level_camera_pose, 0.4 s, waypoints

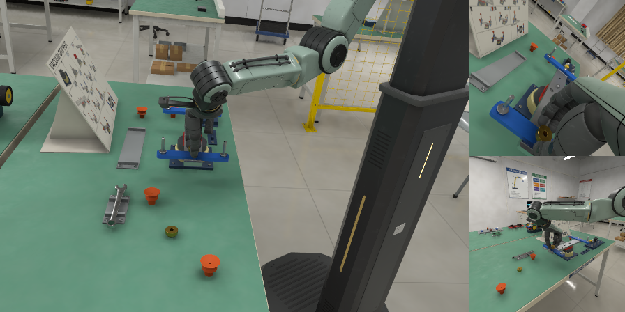R -47 513 957, 1 100 4, -12 -3 99, 24, tips 20 35 149, 31 78 150, 8 78 149, -13 52 67. Base. Camera 1432, 6 48 87, 99 -11 0
R488628489501600504488497599024t500500500i500500500m500500500r500500500 B500500500

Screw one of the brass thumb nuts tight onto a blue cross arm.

R488628489498600503440497580034t500495500i500505500m500505501r500496510
